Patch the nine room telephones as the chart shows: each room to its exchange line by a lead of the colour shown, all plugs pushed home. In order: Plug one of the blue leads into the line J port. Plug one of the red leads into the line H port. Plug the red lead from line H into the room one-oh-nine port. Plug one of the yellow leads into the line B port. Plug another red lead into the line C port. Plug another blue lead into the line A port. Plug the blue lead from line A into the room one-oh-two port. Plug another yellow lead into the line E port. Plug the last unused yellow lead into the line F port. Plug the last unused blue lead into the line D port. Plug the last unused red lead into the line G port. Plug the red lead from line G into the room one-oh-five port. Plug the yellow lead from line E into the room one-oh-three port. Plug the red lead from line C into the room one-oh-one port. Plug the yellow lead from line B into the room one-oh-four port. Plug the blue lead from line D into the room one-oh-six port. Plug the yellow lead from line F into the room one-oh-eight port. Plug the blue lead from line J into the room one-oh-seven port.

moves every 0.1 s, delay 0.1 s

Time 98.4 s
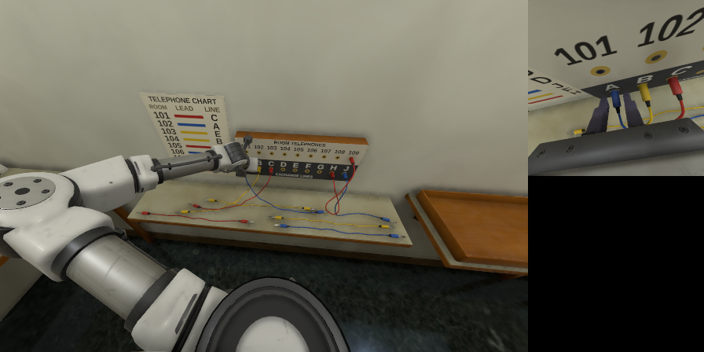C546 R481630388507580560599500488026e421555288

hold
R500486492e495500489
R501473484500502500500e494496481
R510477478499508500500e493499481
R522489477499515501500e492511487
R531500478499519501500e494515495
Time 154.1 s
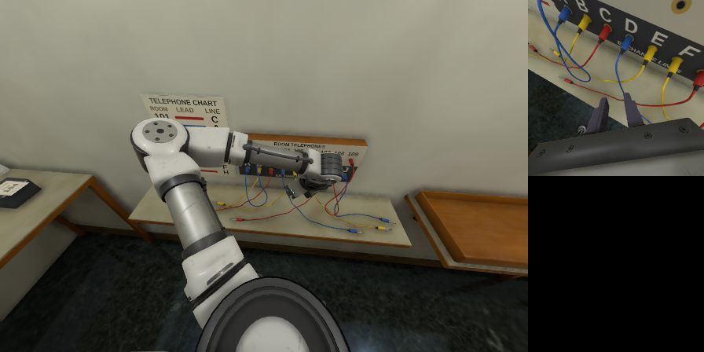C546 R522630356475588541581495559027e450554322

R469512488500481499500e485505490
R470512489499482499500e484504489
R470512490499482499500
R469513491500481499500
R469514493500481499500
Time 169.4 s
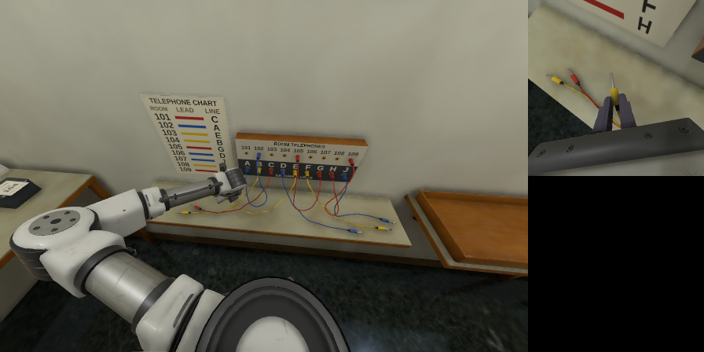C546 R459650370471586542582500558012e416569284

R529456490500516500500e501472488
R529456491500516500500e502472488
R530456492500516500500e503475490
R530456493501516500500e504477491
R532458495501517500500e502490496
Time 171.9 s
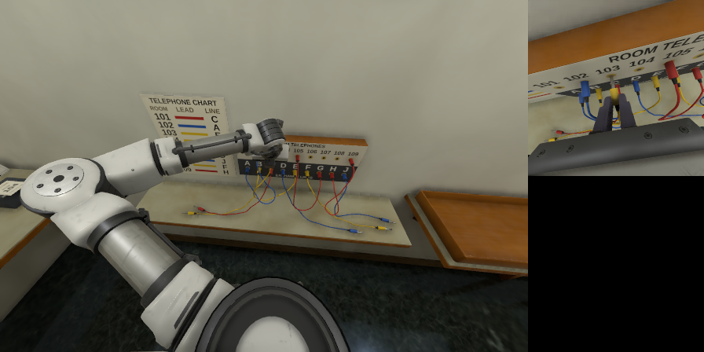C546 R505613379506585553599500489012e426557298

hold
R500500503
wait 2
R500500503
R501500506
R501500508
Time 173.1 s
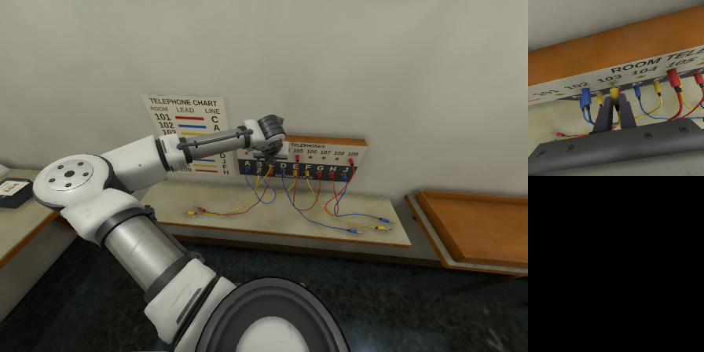C546 R505613382505585552599500489012e427558301

R501501513
R501501511
R501501509
hold
R500501507502500499500
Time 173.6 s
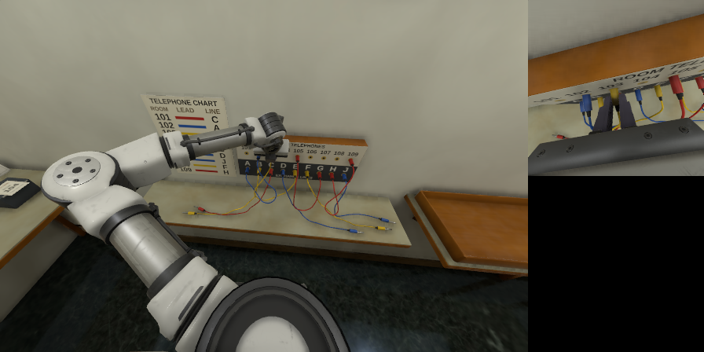C546 R506613385505585552599500489012e429558303

hold
hold
R500500504501500500500
R500500500501500500514
R500500499
R500500499500500500500
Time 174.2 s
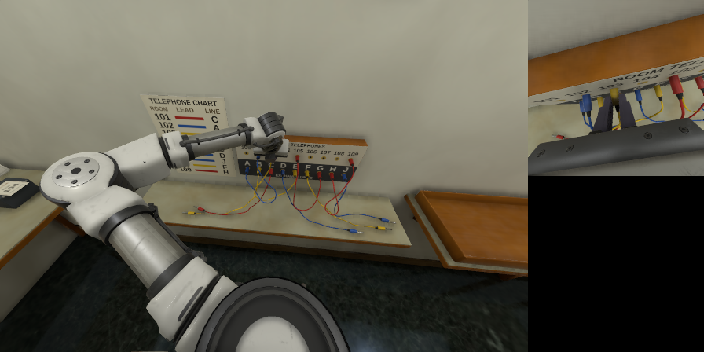C546 R505613384506585552599500489012e428558302

hold
hold
hold
hold
hold
R499486492
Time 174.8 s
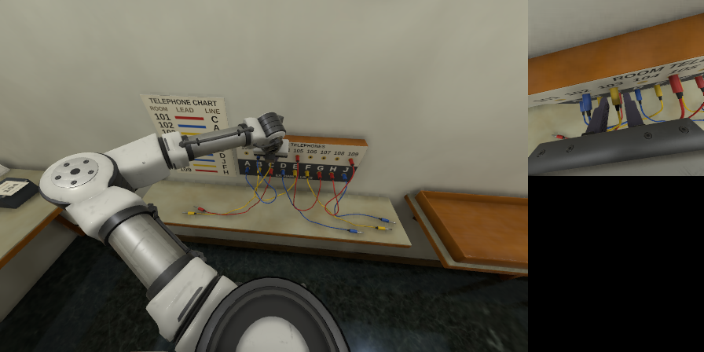C546 R505613384506585552599500489026e428558302

R496474484500499500503e495485485
R485480478500493500500e492483478
R472496476500486500500
R463509478500483500500
R459516481499482500500
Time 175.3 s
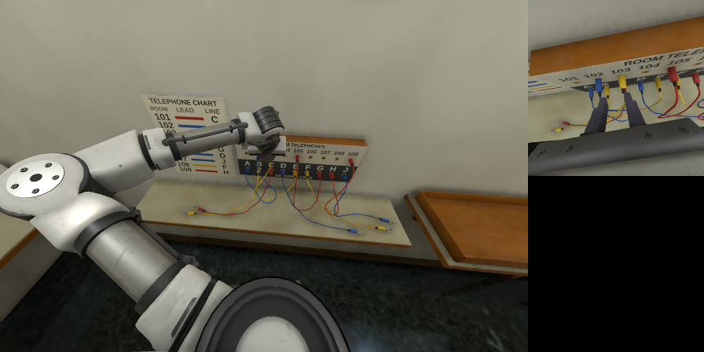C546 R499606376500585552600500499029e424552294

R458521485499482499500e488503476
R459523487499482500500
R459525489499482500500
R459526492500482500500
R459527494500482500500e493509487
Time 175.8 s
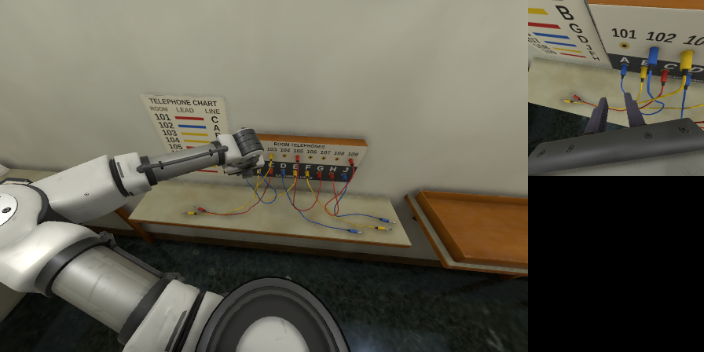C546 R477617368484586549595500532029e418555282

R460528494499482500500e495507490
R461528496499482500500
R461529498500482500500
R463531499500483500500
R463532499500482500500e498516502
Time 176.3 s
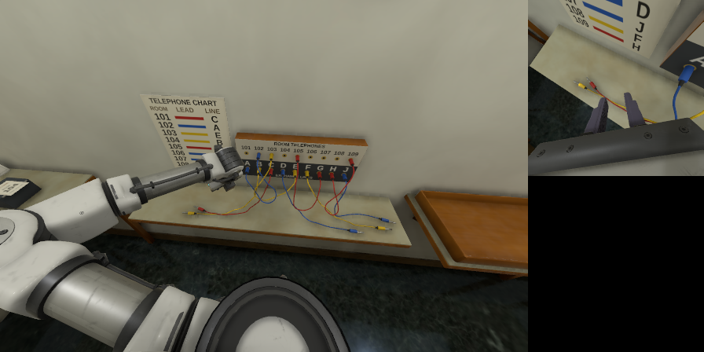C546 R454633366468586540577499564029e414564276

R464533500499482500500
R466534501499482500500
R468536501500482500500
R470537500500483500500e500522507
R477536499500486500500e502520509
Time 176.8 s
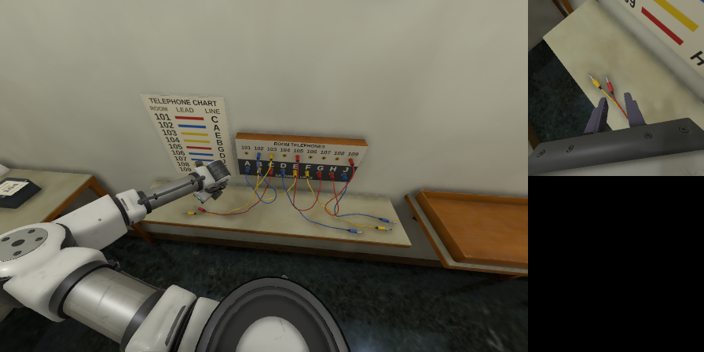C546 R436652366457587526552500586029e413575279

R485532500500489500500
R493519500
hold
R500500499
R500500500
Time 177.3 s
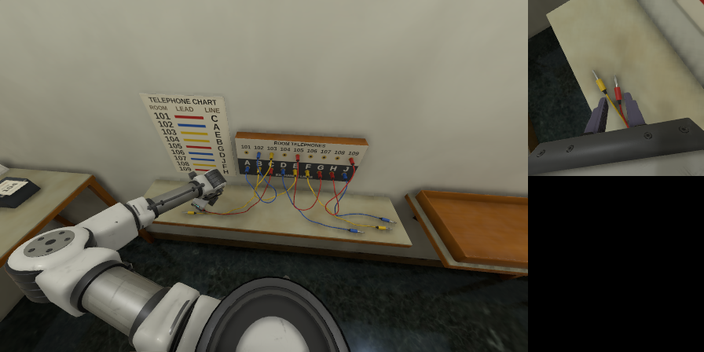C546 R430662366454587520540500592029e414580281

R499502501
R496512505500501500500
R493523507500502501500
R494525506e502513505
R498520503e502510504
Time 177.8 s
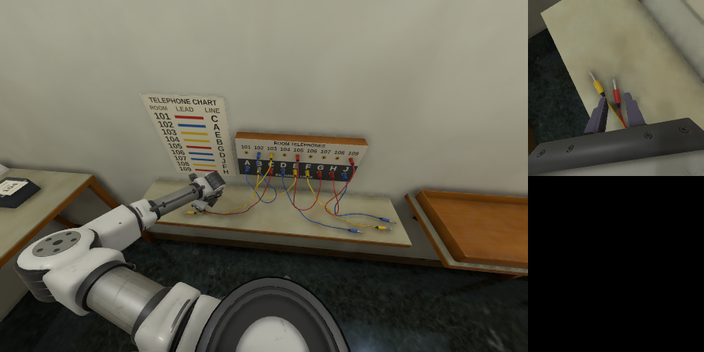C546 R428668368454586521542500591029e414585282

R500514501e502507504
R500509500
R500505500
hold
hold
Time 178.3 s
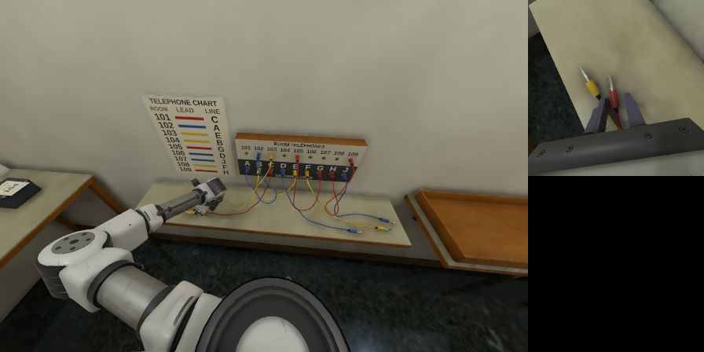C546 R428674369454586521542500591029e415588284

R500504500500500499470
hold
hold
hold
hold
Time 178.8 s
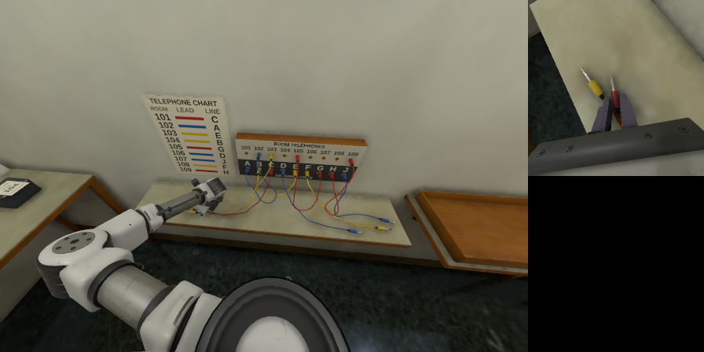C546 R427674368454586521542501591013e415588284

hold
hold
hold
R501493501
R503482501500502499500
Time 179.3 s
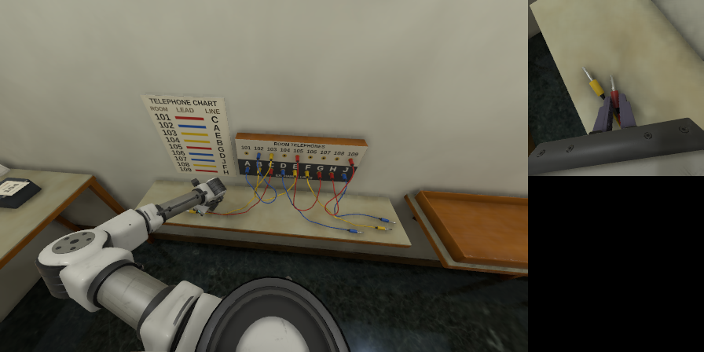C546 R427674368453586521542501591012e415587283

R512474500500507500500e497482494
R523472499500514500500
R529474499500518500500
R531476499500518500500e499481495
R532476500501518500500e501480498
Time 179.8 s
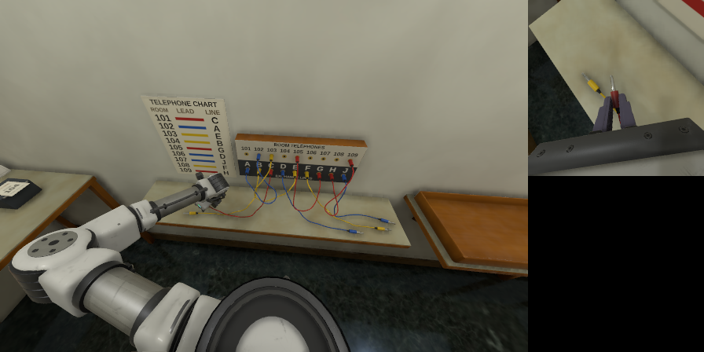C546 R436663368459586529557500582012e413581281

R532475500500518500500
R531474500500518500500
R530475501500518500500
R529473502500518500500e501481496
R528472502500518500500e501479495
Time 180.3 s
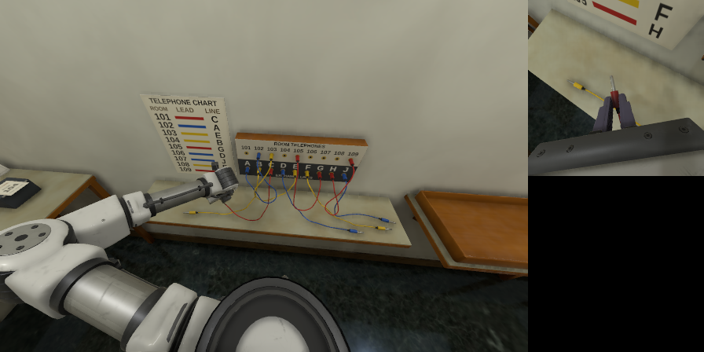C546 R453648368470586541581500559012e414570279

R527471501501518500500e502479494
R526470501501518500500
R524468502500518500500
R523467503500518500500
R522467504500518500500e503483494
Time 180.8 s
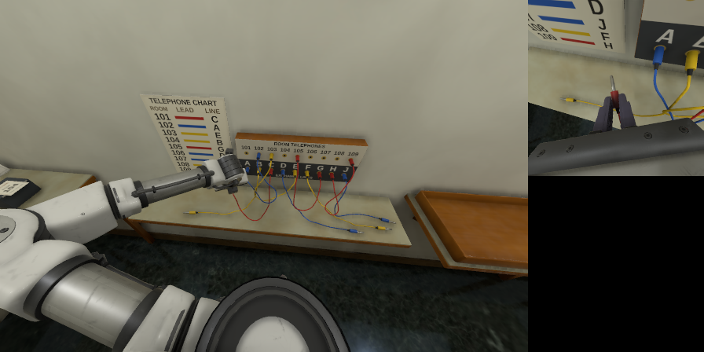C546 R468630369487586550597500525012e415558275

R520467505500517500500e503484495
R518468508500517500500e503488498
R517471512501516500500e503492502
R513480516501513500500e503497507
R508489518500508500500
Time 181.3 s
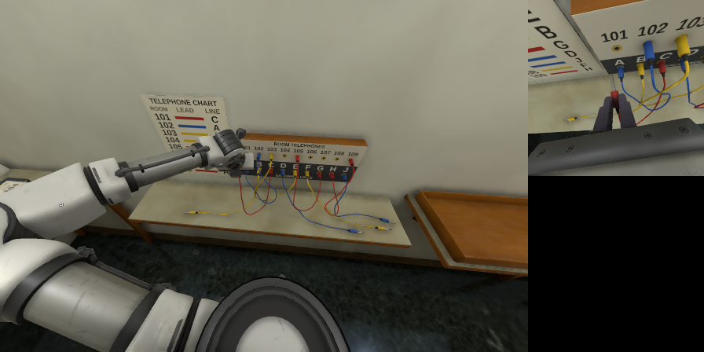C546 R478614373502585552600501495012e417552276

R503496512
R501498504500501500500
hold
R500500500
hold
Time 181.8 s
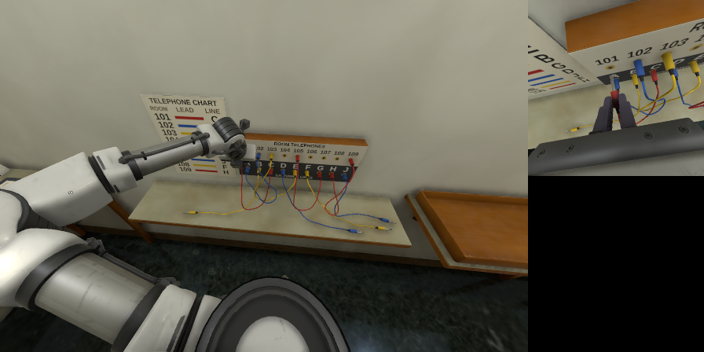C546 R479612377505585552599500489012e418552278

hold
hold
R500500500
R501500504500501499500
R502500508500502499500
R502500509
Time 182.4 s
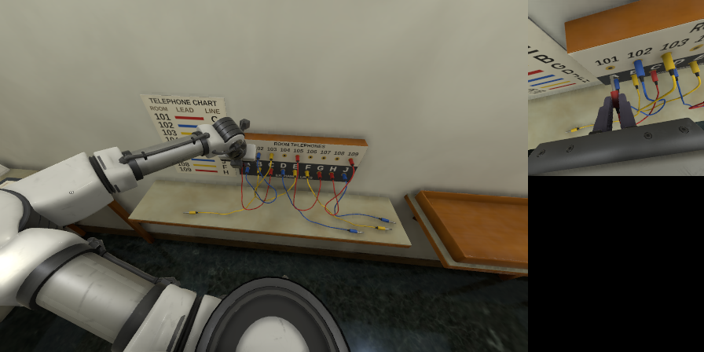C546 R480612378506585552599500488012e418553280

R501500508
R501500508
R501500508
R501500505
hold
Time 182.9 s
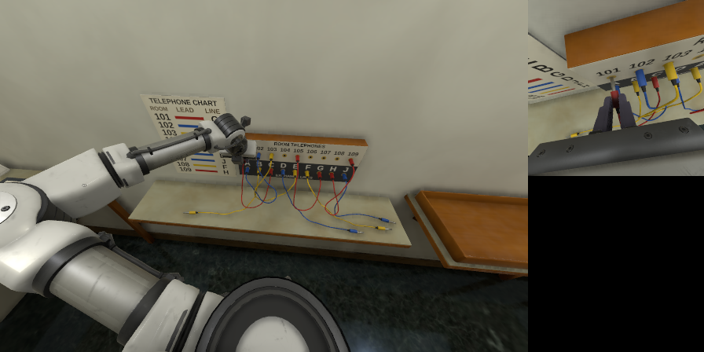C546 R480612382506585552599500488012e419554283

hold
hold
R501500504
R501500509
R502500511e504498508
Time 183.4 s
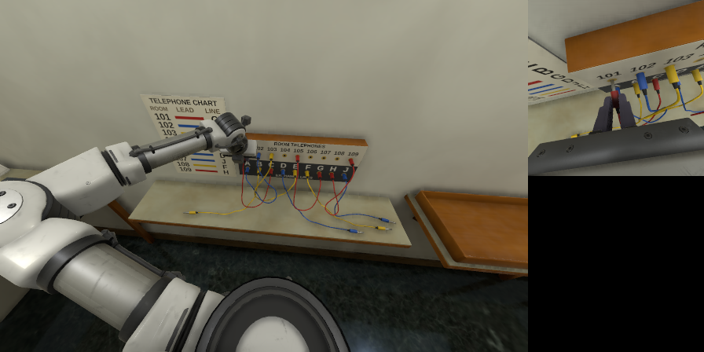C546 R480612383507586551599500488012e419554284

R502499513
R502499513
R502500515
R502501512
hold
